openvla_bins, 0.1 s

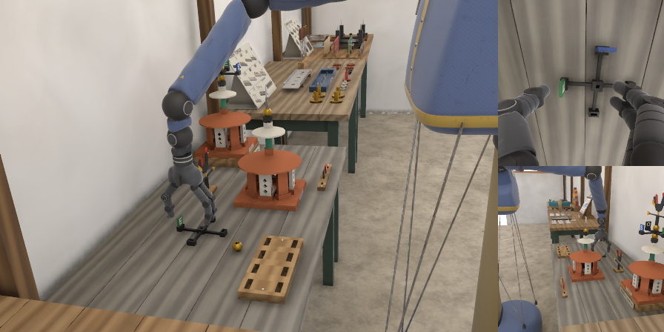R -189 154 1568, 6 92 38, 94 7 -33, 111, tips 0 -68 176, 15 66 178, -15 66 178. Base. Camera 784, -6 -92 -38

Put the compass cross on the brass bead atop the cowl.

128 128 128 128 128 128 187 128 128 128 128 128 128 128 128 128 128 128 128
